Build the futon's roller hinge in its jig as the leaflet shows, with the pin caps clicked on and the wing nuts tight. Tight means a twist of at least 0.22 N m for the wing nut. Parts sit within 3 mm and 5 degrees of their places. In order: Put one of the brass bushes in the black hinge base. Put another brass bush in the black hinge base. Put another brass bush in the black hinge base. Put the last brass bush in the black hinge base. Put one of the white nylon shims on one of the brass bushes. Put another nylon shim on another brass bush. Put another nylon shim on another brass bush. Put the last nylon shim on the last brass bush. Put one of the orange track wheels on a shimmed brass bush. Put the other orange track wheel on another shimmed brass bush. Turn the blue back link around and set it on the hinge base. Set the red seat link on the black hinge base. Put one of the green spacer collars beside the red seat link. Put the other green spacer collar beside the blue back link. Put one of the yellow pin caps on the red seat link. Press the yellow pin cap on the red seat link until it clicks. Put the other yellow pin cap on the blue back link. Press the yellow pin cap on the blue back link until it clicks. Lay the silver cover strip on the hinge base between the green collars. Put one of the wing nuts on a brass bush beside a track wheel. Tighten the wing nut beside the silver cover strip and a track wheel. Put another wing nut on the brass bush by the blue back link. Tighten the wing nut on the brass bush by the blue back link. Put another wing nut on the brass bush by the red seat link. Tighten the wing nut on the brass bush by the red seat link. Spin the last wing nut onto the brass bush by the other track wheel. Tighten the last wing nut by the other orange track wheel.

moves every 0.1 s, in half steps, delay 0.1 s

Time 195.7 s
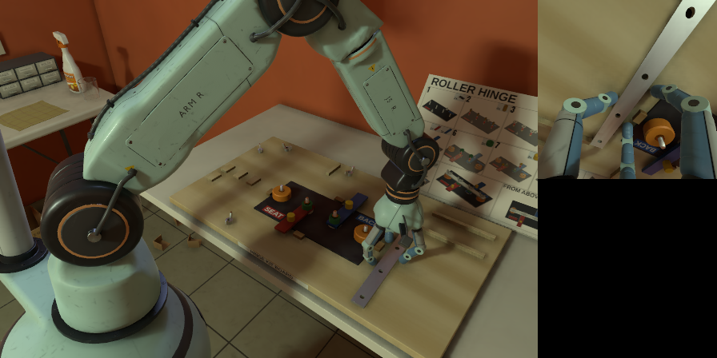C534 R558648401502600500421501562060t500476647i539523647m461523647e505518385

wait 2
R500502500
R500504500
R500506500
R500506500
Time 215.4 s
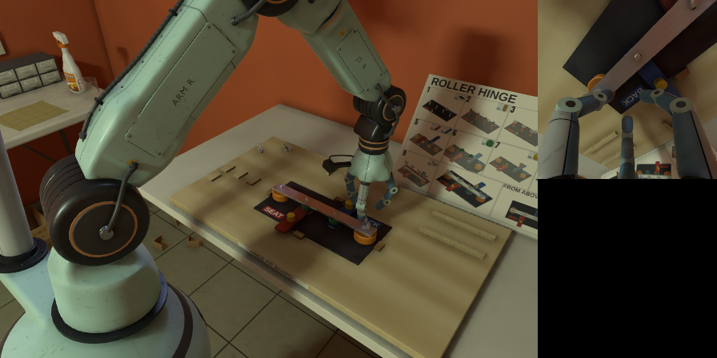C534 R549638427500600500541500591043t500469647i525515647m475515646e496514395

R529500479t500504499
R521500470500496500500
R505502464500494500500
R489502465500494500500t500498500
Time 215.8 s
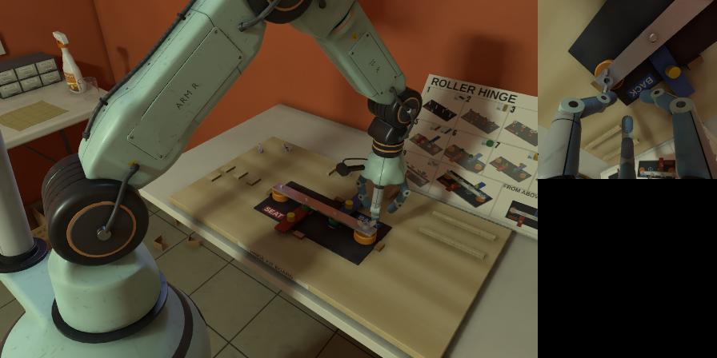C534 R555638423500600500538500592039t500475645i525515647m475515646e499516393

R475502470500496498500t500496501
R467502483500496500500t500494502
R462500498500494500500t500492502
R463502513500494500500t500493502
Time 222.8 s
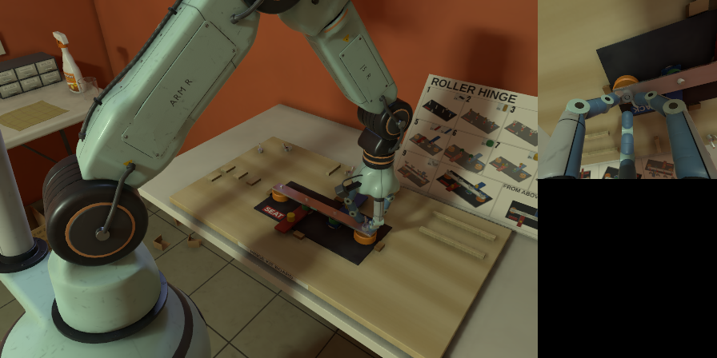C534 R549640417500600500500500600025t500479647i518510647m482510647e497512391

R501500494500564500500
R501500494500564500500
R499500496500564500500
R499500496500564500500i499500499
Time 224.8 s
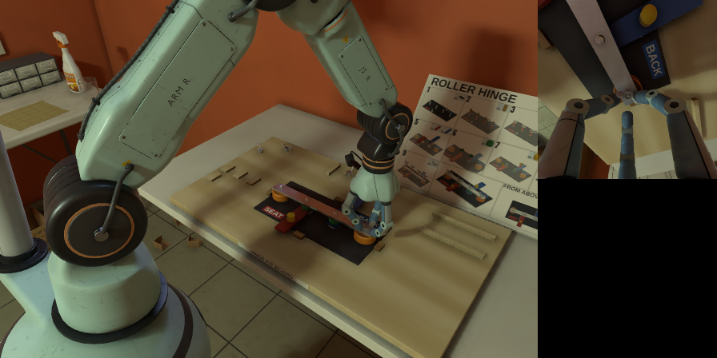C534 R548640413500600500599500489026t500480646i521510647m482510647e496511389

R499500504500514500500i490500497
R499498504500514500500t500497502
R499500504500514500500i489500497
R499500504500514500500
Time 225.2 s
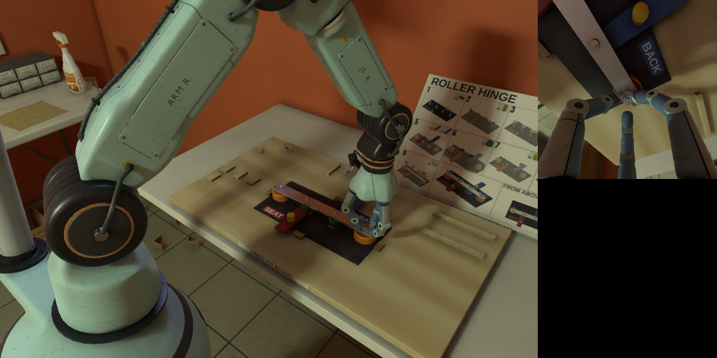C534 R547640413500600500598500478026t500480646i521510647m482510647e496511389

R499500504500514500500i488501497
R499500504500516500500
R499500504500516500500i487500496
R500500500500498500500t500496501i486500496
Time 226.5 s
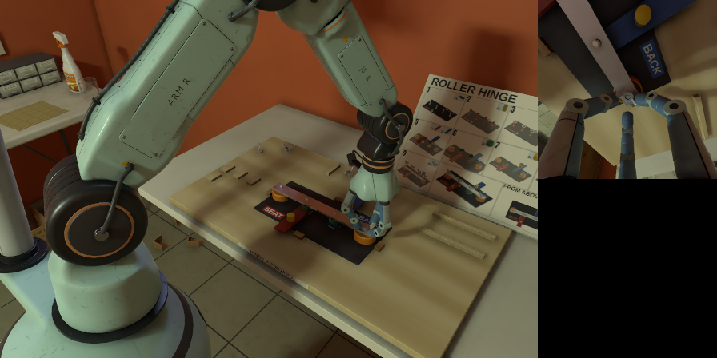C534 R548640413500600500600500492028t500475647i516512646m482511647e496511389

R501482496t500502499i492499496
R502474500500500500500t500504499i493499497
R500472518500492500500i494499497
R501474543500480500500i499498500
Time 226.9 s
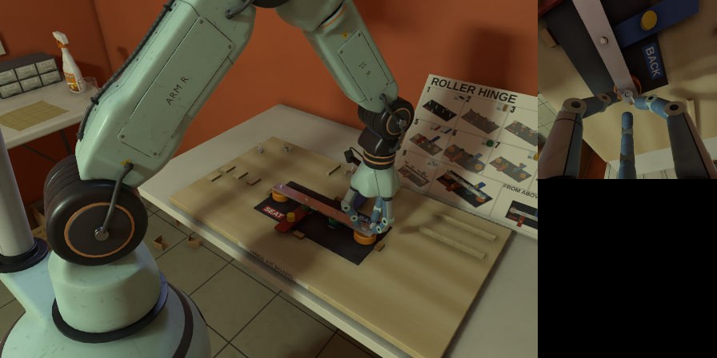C534 R548636414500600500600500495025t500477647i510512643m481511647e494510389

R503482566498460500500i507499503
R502490580500440500500i509499504
R503494586500424500500i508500503
R501498584500416500500
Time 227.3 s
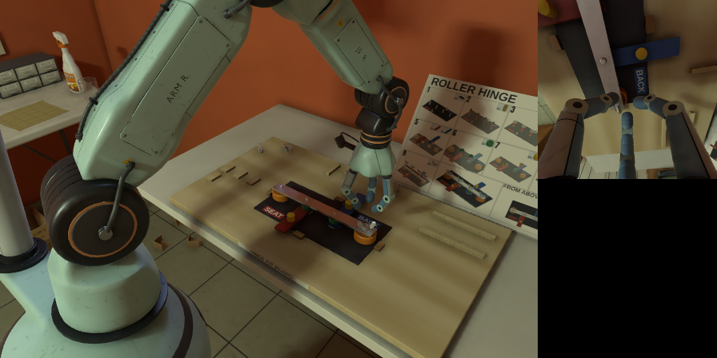C534 R548633426500600499597500523025t500478647i514511645m481511647e493511393

R501500584500412500500
R503500582502414500500
R503500584502412502500
R501500584500412500500
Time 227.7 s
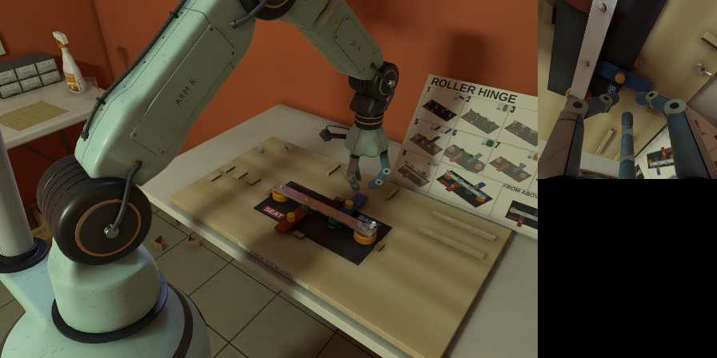C534 R548632445500600499564500577028t500478647i518511646m481511647e494517402

R501502586500410500500
R501506582500412500500
R501512582502412500500
R502514578502414500500
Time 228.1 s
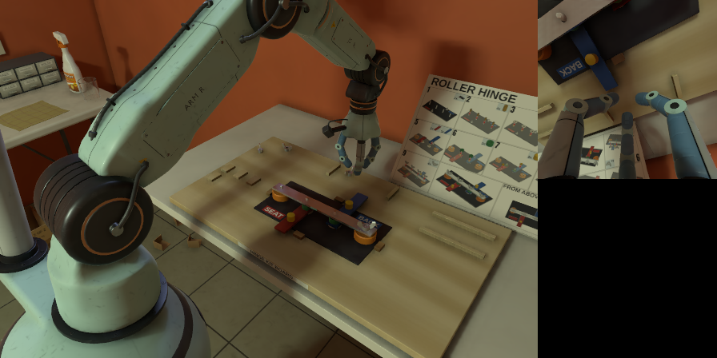C534 R549633463500600499503501600028t500478647i518511646m481511647e495527411

R502520570500420500500
R502526558500428500500
R500530539502450500500
R500530520502472500500
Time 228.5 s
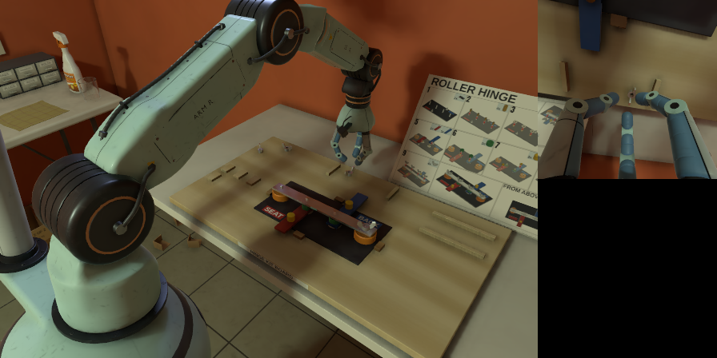C534 R549637478500600499445501584028t500478647i519511646m481511647e496539419

R500524508502488500500
R501518504
R500510500
hold
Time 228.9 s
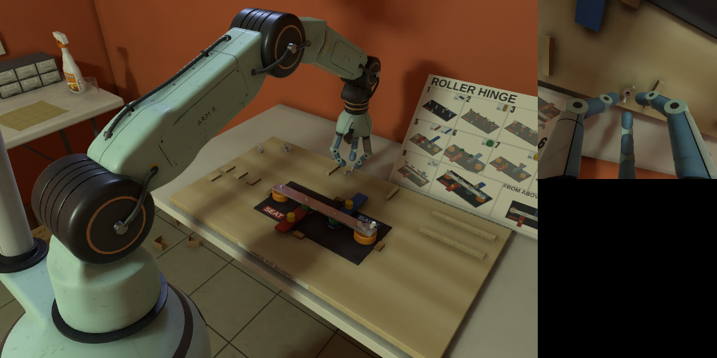C534 R549643481499600500435500576028t500478647i519511646m481511647e497545421

R500500500
hold
hold
hold
R500516500
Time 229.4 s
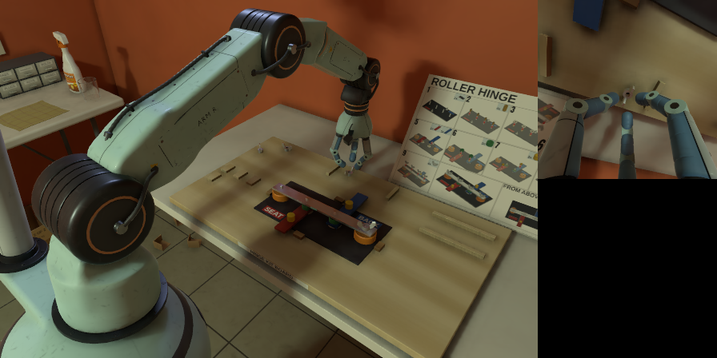C534 R549643481500600500435500576028t500478647i519511646m481511647e497545421

R500534498
R500538498
R500526500
R500514500
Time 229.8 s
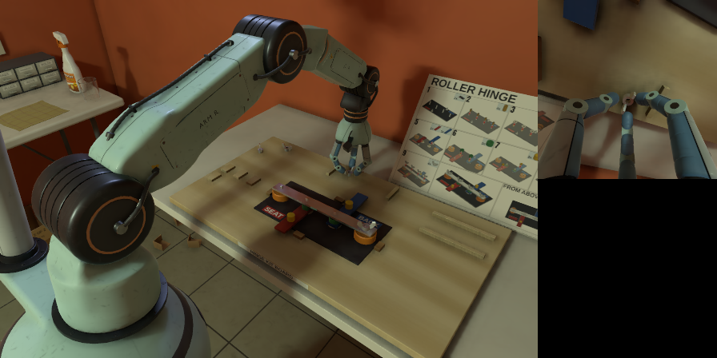C534 R549649481499600500435500576028t500478647i519511646m481511647e498548422

hold
hold
R498502500498500500500t500505500i496497500m504498500
hold
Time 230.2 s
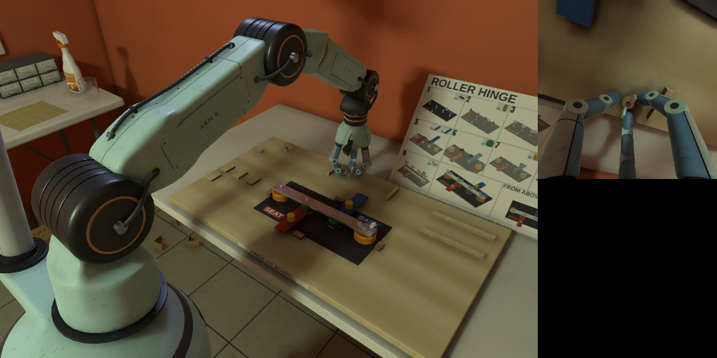C534 R549650481500600500435500576028t500478647i518511646m481511647e498549422

Rt500505500m504498500
Rt500505500i496497500m504498500
Rt500505500i496498500m504498500
Rt500503500i496498500m504498500
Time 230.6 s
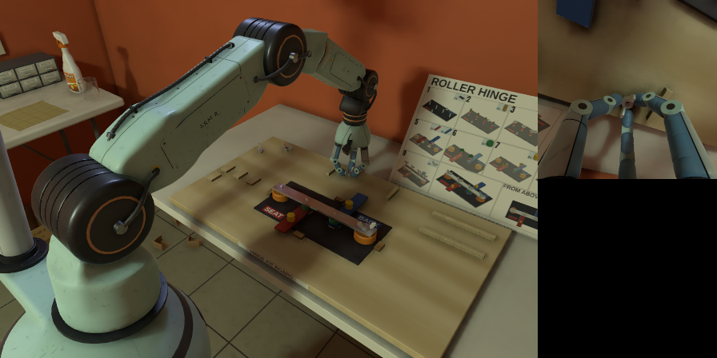C534 R549650481500600500435500576018t500483647i515508647m485509647e498549422

Ri499499500m501499500
Rt500504498i495496497m504497498
Rt500507496i493495495m506496496
Ri493495496
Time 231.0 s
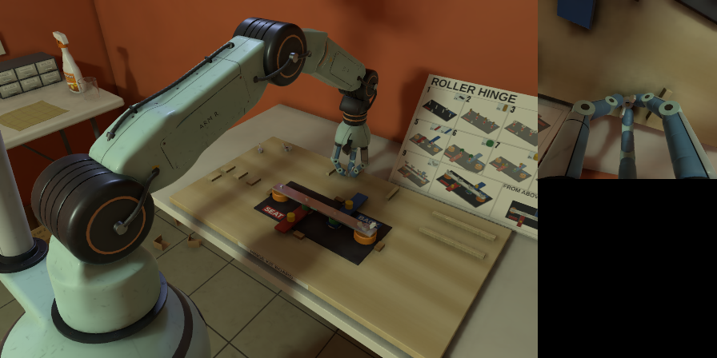C534 R549650481500600500435500576015t500485647i513508647m487508647e498549422

Rt500507497i493494496m505496497
Ri494494497
hold
hold
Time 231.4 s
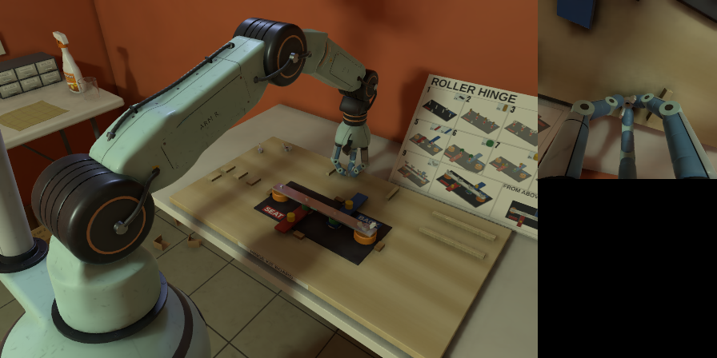C534 R549650481500600499435500576013t500485647i512508646m489507646e498549422

R500484500
R499464496
R495440483500498500500
R489426465500494500500
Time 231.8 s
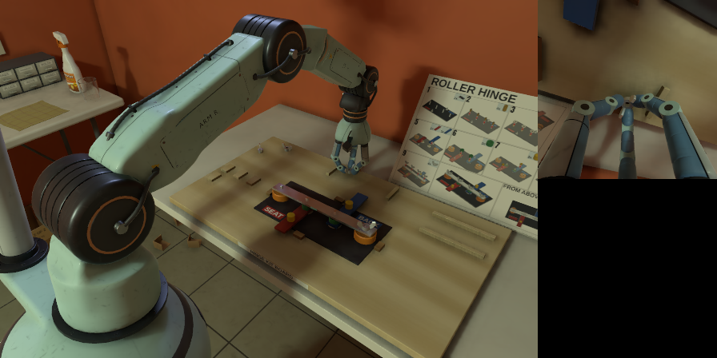C534 R548645480500600499435500576013t500485647i512508646m489507646e497543420

R480432441500492500500i494493496m504496498
R473448421498490500500
R470466408498490500500
R467480401498488500500
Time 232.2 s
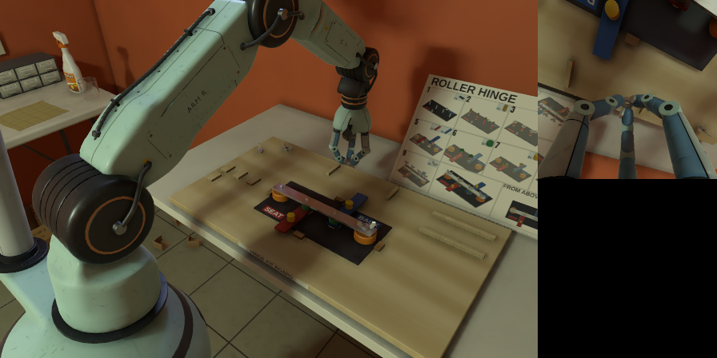C534 R544632466501600500430501572013t500485647i512508646m488507646e491523410

R467492401496488499500
R465500401496490499500
R469504406498490502500i495493497m503497499
R470506410498490502500
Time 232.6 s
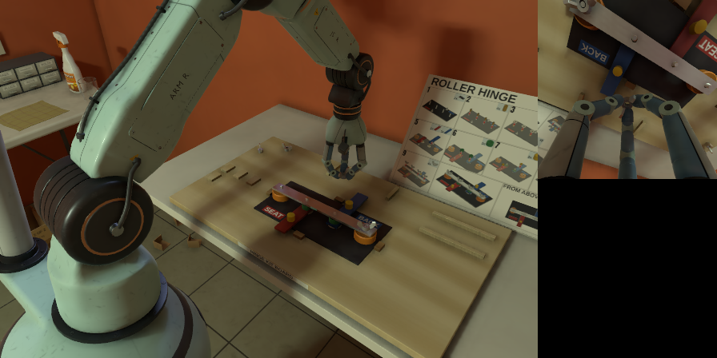C534 R538630447502600499425502567013t500485647i512508646m488507646e488513402

R476508428496492499500
R481512443496494499500
R488516467498496500500
R495518487
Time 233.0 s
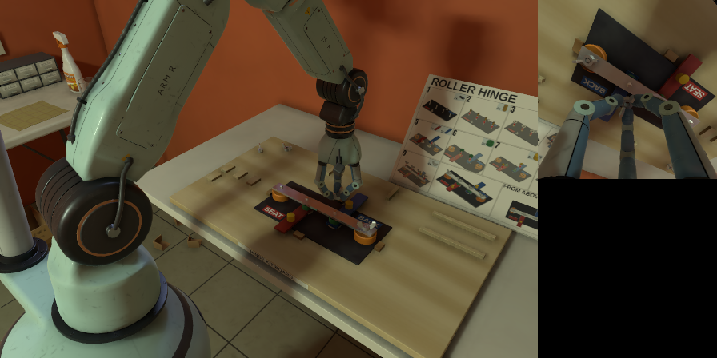C534 R532632431502600497421503562013t500485647i513507646m488507646e485506395

R499512496
R500506500
hold
hold
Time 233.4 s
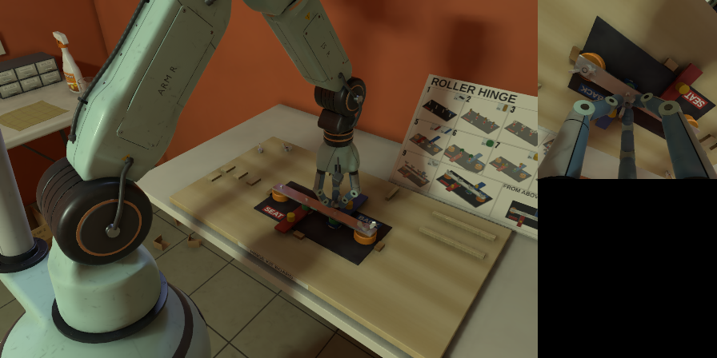C534 R532635429502600497421504561013t500485647i513507646m488507646e485507395

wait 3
R500506500498500500500
R500512500496500497500
R500516502
R500516502
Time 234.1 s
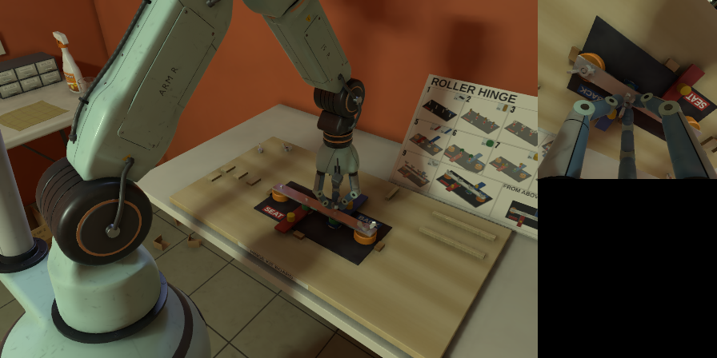C534 R532636429503600496421505561013t500485647i513507646m488507646e486507396

R500514500
R500512500t500508496m502496498
R498510500
R500506500500506500500
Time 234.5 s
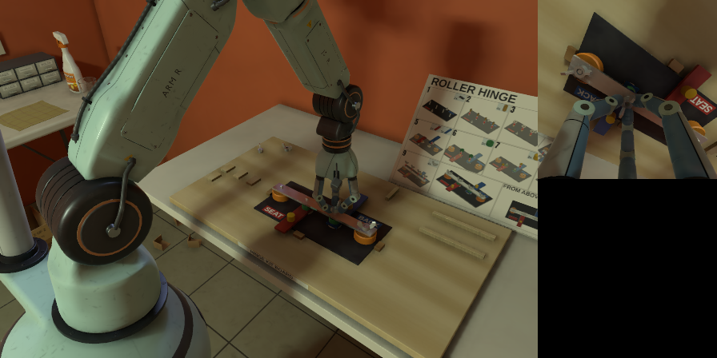C534 R532639429503600495421506561013t500485647i513507646m488507646e487509398

R502502500500538500500
R502500500500574500500
R502502500500588500500
R502502500500592500500
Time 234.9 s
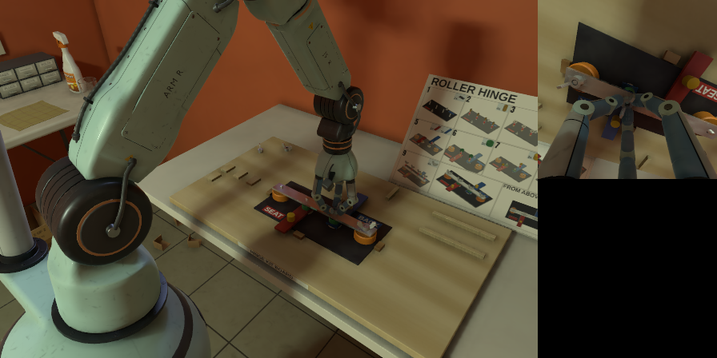C534 R532640429502600495441506580013t500485647i513507647m489507646e488510398

R502500500500594498500
R500500498500588498500
R500502500500556500500m500496499
hold
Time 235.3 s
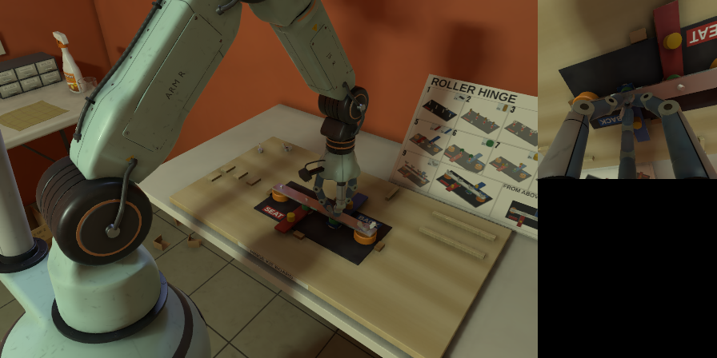C534 R532640429499600494510506599013t500485647i513506646m488507646e489511398

hold
R500500500
R500500500502500500500t500506498i496496498m501497500
R498500498507500497500t500502499i499499499m500499500
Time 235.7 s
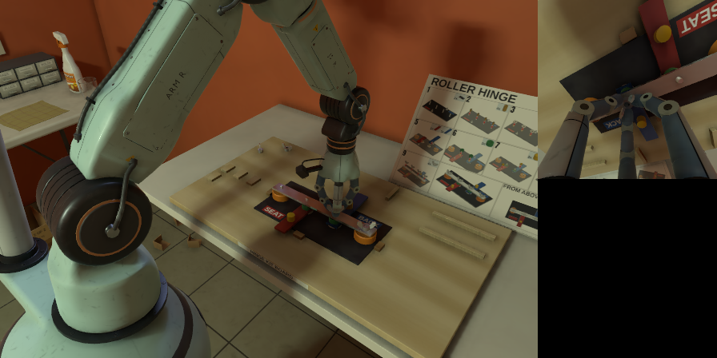C534 R532640429498600495513505599013t500484647i513506646m488507646e489511398

R498498498511500496500t500499500i501500500m499501500
R498496500t500497500i503501500m497502500
R500494502t500495500i505502500m495502500
R501492506t500486499i513507500m487507500
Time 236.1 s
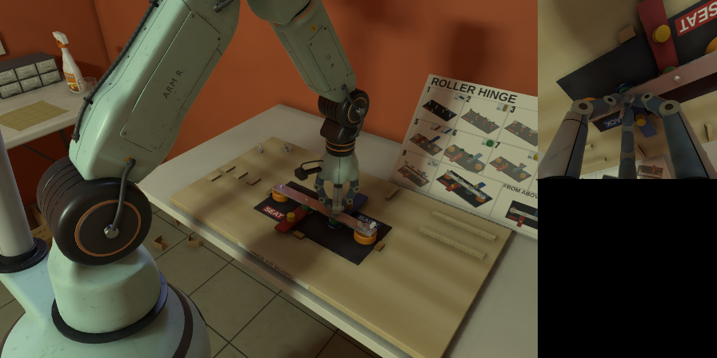C534 R532639429500600500513500599017t500482647i514508647m486508646e488509396

R500492508t500489499i511507500m489506500
R500494508i508505500
R502496509
hold
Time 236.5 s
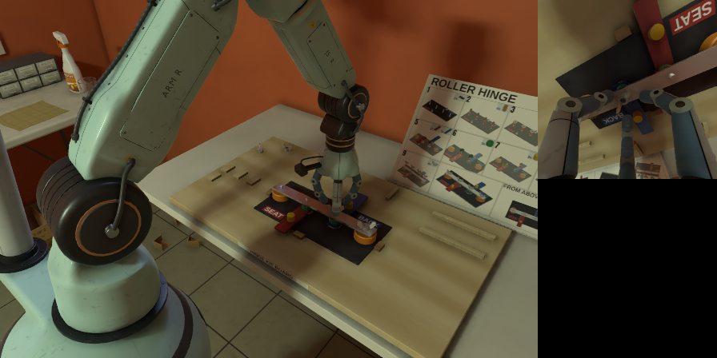C534 R532638431500600500513500599042t500471646i525514647m476514646e488509397

hold
hold
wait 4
R486502507500502498500
R472502515
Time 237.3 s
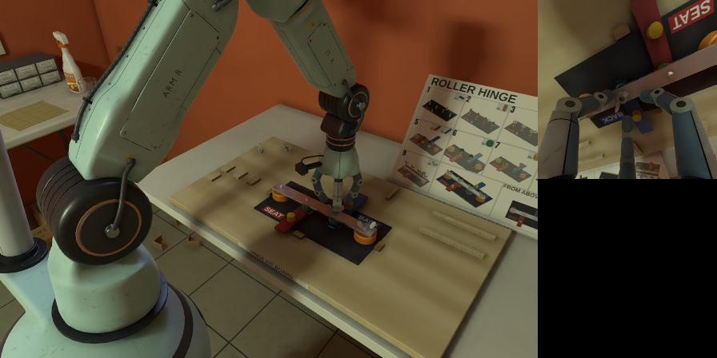C534 R532638431500600500513500599043t500471646i526514647m475515646e488509397

R474502525500502500500
R489500532
R505500536500502500500
R520500533502502500500t500503500
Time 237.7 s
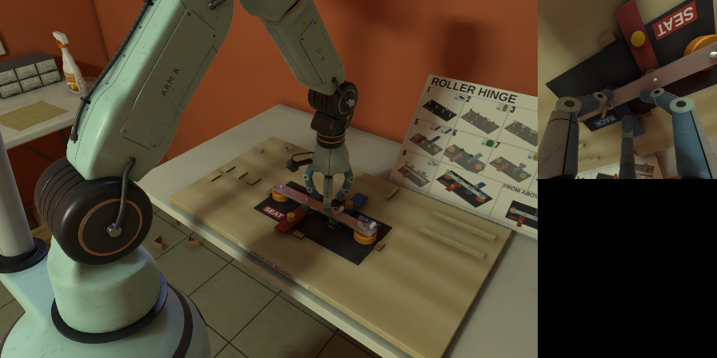C534 R528638436500600500514500599044t500469647i526514647m475515646e486509399

R530502523502502500500
R537502510500502500500t500505499
R536500493500502500500t500505499
R533500478500502500500
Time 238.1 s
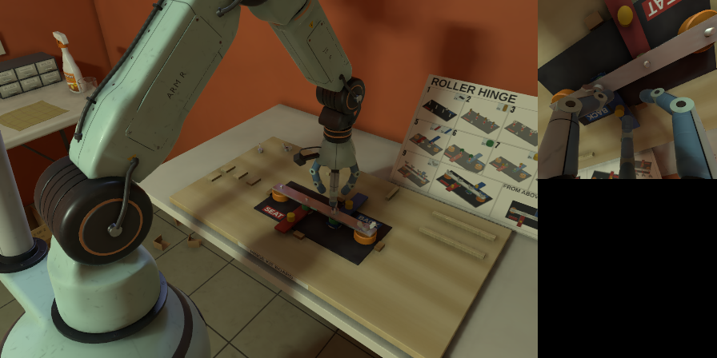C534 R534638441500600500516500599042t500471646i526514647m475515646e489513401

R521502468500502500500
R506502462500502500500t500498501
R489500465
R478500469500502500500t500495502
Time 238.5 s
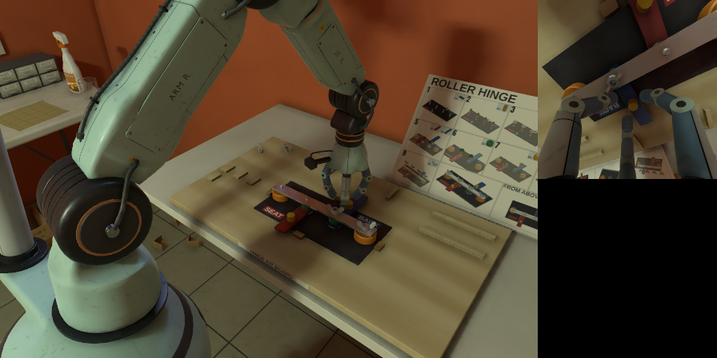C534 R537638434500600500518500598039t500476645i526514647m475515646e490511398

R469502483t500494502
R462502496500502500500t500493502
R464500515500502500500
R474500527500504500500t500497500
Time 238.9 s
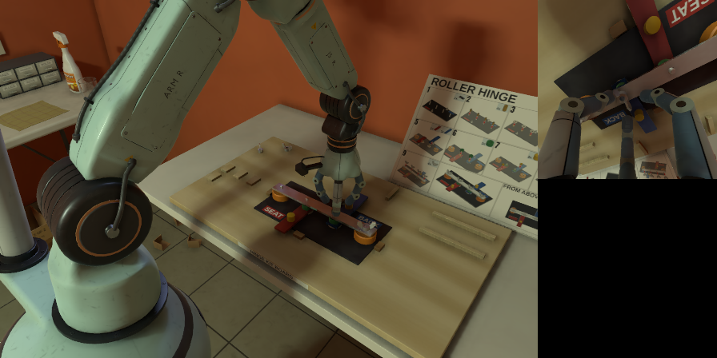C534 R531639431500600500519500598043t500470647i526514647m475515646e487509397

R489500534
R502500537500502500500t500502499
R516500532500502500500
R530500525t500505498
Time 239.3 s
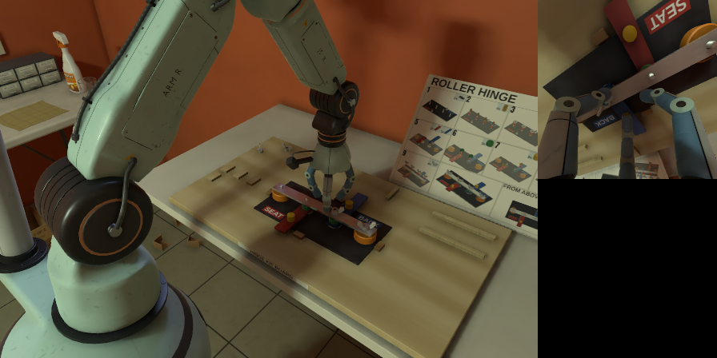C534 R529639437500600500521500598046t500466648i526514647m475515646e486510400

R537502510500502500500t500506498
R540500496t500507498
R533500480502502500500t500506499
R523502468502502500500
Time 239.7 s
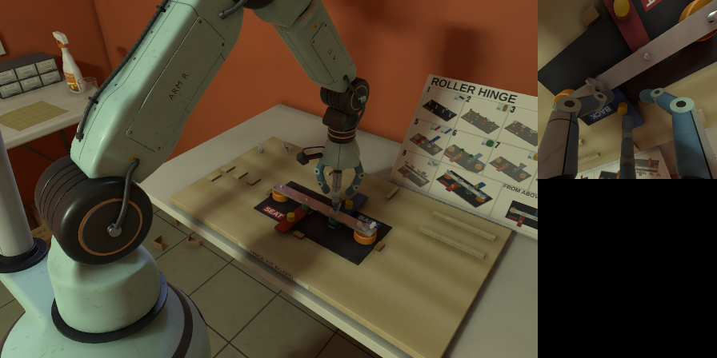C534 R536638440500600500523500597041t500473646i526514647m475515646e490513400

R508502463500502500500
R494502462t500497501
R479500471500502500500t500495502
R467500481t500494502
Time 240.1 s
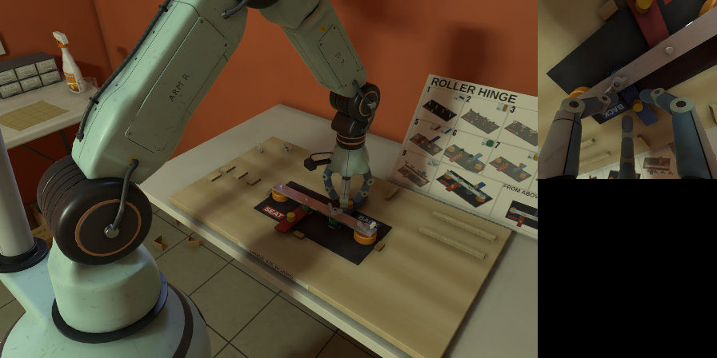C534 R537639432500600500524500597038t500477645i526514647m475515646e490511397

R462502496500502500500t500493502
R463502511
R472500525498502500500t500496501
R487500534500504500500
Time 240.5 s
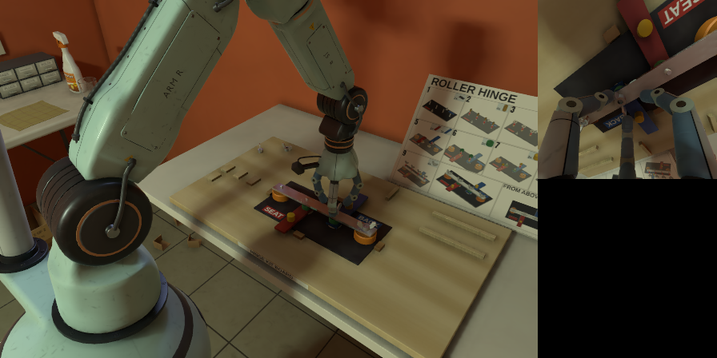C534 R530639432500600500526500597044t500469647i526514647m475515646e487509398

R502500537
R515500534500502500500t500503499
R527500526500502500500t500504499
R536502514t500506499
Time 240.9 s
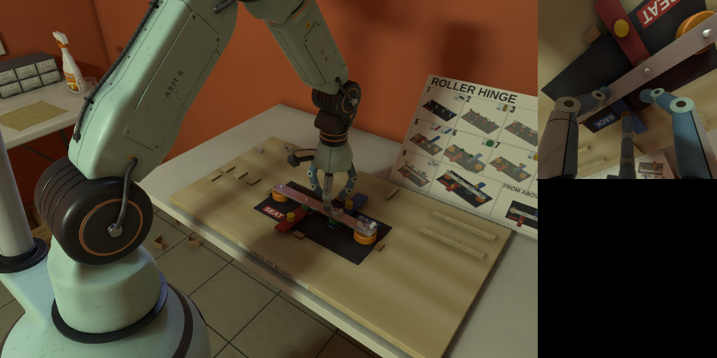C534 R530639439500600500527500596046t500466648i526514647m475515646e487511401

R538500496500502500500t500506499
R535500481500502500500t500506499
R523500468500502498500t500503499
R512502462500502498500
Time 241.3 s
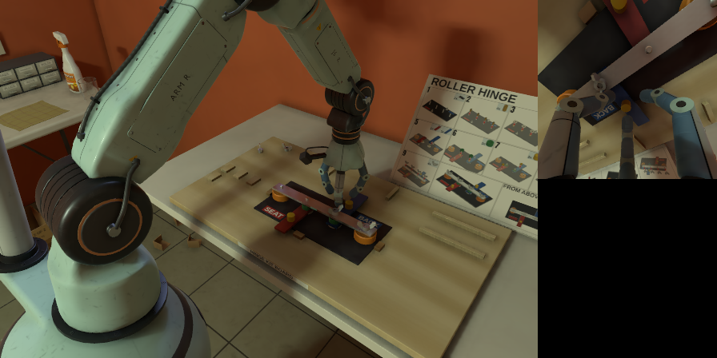C534 R537639439500600500529501596041t500473646i526514647m475515646e491514401

R493502464500502500500t500498500
R480502469t500496501
R470502479500502500500t500495501
R465500493t500494502
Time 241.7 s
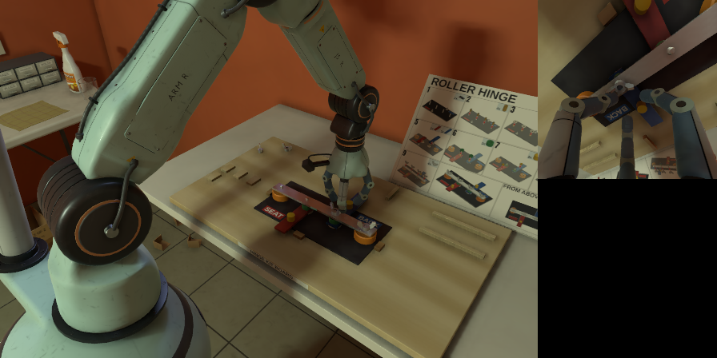C534 R537639432500600500530500595039t500476645i526514647m475515646e490511397

R463500511500502500500t500494502
R470500525
R485500534500504500500
R499500536
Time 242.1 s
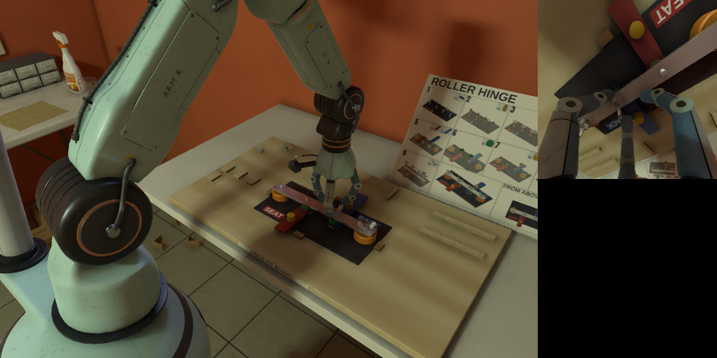C534 R530639433500600500532500595044t500468647i526514647m475515646e487509398

R515502534
R527502526500502500500t500503499
R534500513t500505499
R539500498502502500500t500506498
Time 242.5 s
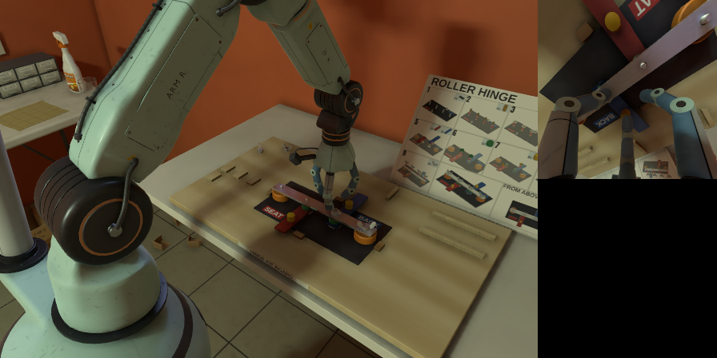C534 R533639440500600499534501594045t500466648i526514647m475515646e489513402

R534500483502502500500t500506498
R526500471500502500500t500504499
R512502464
R496502462500502500500t500499501
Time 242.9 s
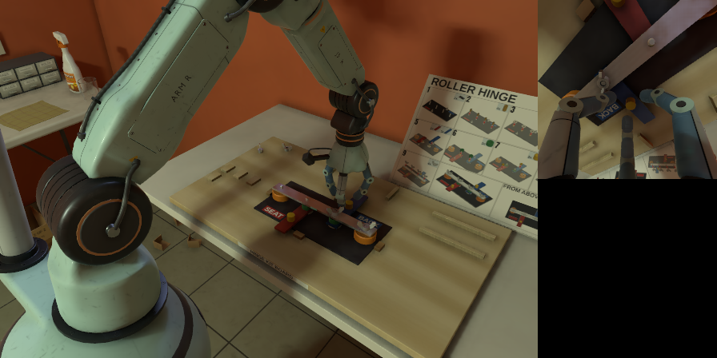C534 R539639436500600500535500593040t500475645i526514647m475515646e492513399

R480502469t500496501
R471502482500502500500t500495501
R479502492t500493502
Rt500494502
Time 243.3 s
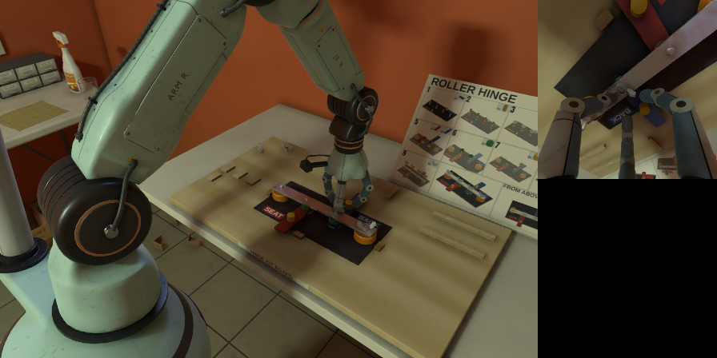C534 R536640431500600500537500593039t500475645i526514647m475515646e490511397

Rt500495502
Rt500496501
R498500500t500504500i496498500m504498500
R496500497500494500500t500506500
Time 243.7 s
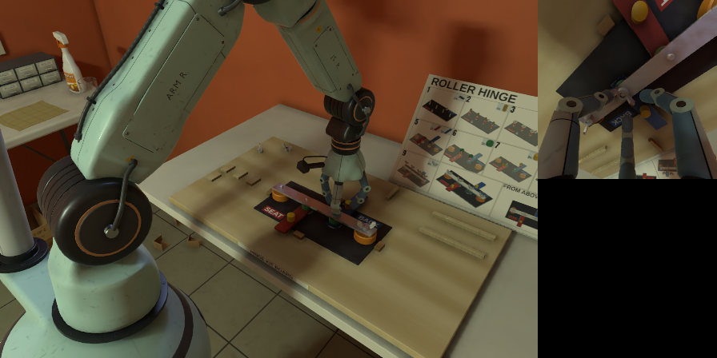C534 R535640431500600500537500593043t500470647i526514647m475515646e490511397

R497500493500490500500i496498500m504498500
R497500493500490500500t500506499i495498500m504498500
R497498493500490500500t500505499m504498500
Rt500504499i496498499m503498499
